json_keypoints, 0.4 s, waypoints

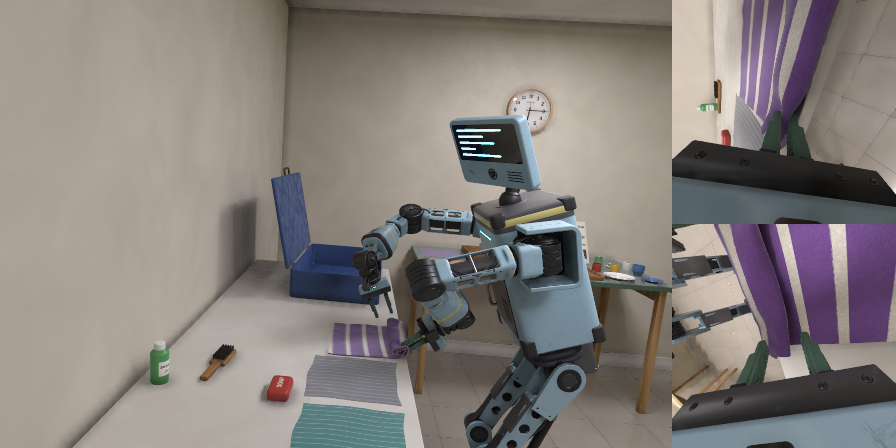R 459 -96 76, -40 0 -92, 92 1 -40, 45. L 380 84 27, 81 2 -59, -59 -1 -81, 9. Base. Camera 516 1604 662, 8 -98 -16, -99 -9 6
{"right": {"points": [506.9, -95.3, 185.4, 429.0, -96.1, 88.6, 488.3, -95.7, 62.5]}, "left": {"points": [283.5, 81.8, 97.7, 371.8, 83.9, 15.2, 389.1, 84.3, 38.8]}, "base": [0.0, 0.0, 0.000]}

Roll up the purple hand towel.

{"right": {"points": [482.5, -96.2, 200.1, 400.5, -96.7, 97.9, 501.6, -95.8, 70.5]}, "left": {"points": [283.6, 81.8, 97.7, 374.6, 83.9, 19.0, 386.5, 84.2, 35.2]}, "base": [0.2, 0.1, 0.000]}
